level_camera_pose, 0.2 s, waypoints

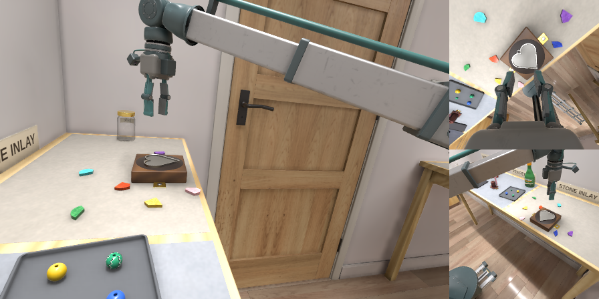R -170 96 633, 0 100 0, 50 0 87, 38. Base. Camera 1227, 3 28 96, 99 -12 0
R457524408500600500550500587038 B500500500

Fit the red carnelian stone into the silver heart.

R453537395500600500589500545038
